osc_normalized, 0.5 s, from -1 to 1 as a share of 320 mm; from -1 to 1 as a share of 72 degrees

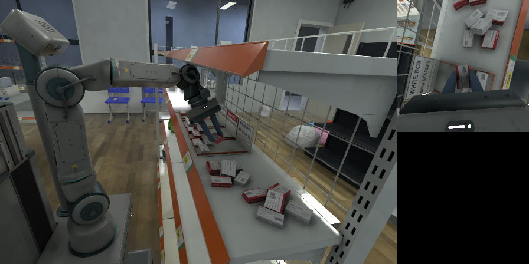R 494 19 1020, 43 -33 -84, -89 -31 -33, 30. Base. Camera 290 -560 1280, 22 90 -38, 98 -21 5

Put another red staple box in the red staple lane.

[0.014, 0.348, -0.049, 0.015, 0.228, -0.200, 0.64, 0.000, 0.000, 0.000]
